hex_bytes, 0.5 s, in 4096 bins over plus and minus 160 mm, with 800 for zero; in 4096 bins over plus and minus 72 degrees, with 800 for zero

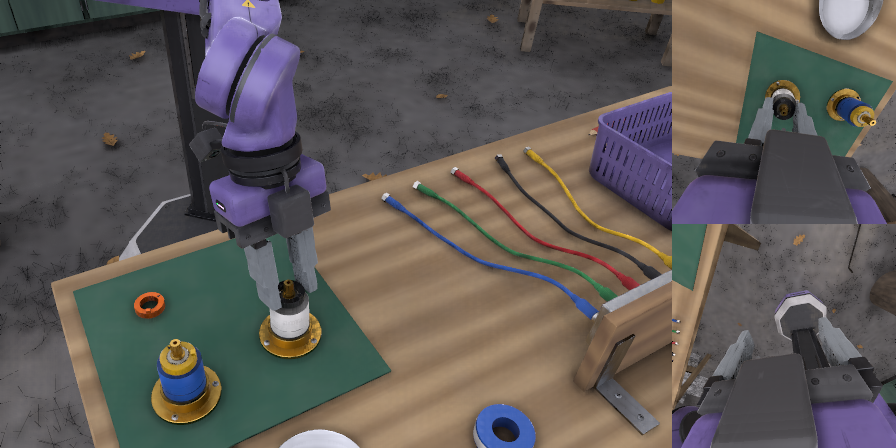R -321 242 722, 0 100 0, -96 0 27, 94. L -37 430 413, 14 97 -19, -81 0 -59, 31. Camera 506, 2 65 76, 100 -3 0

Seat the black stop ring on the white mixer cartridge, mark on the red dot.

8008018008008008000007F980283E8087E3801FF9
